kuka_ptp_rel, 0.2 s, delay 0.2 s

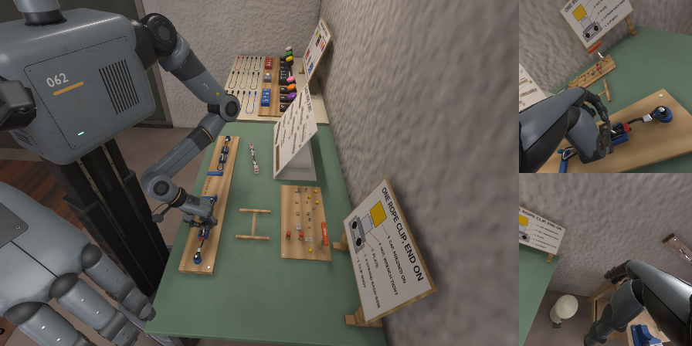R joints 26 50 7 138 54 -115 40, 477 -283 532, 0 0 -100, 100 0 0, 96, tips 17 -13 122, 29 106 123, 6 107 125, -18 107 121. L joints 24 34 -103 113 -9 -103 139, 272 69 67, 1 0 -100, -82 -57 -1, 3, tips 16 -31 108, 25 -58 108, 6 -44 65, -13 -42 58. Torso joints 865. Base. Camera 671 -300 794, -34 65 -68, 88 47 2

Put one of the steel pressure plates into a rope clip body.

R: PTP_REL {A1 0.04, A2 0.01, A3 -0.06, A4 -0.01, A5 -0.01, A6 0.00, A7 0.04}
L: PTP_REL {A1 -0.03, A2 -0.06, A3 -0.14, A4 -0.47, A5 -0.15, A6 0.48, A7 -0.01}
L: GRIP(0.4)
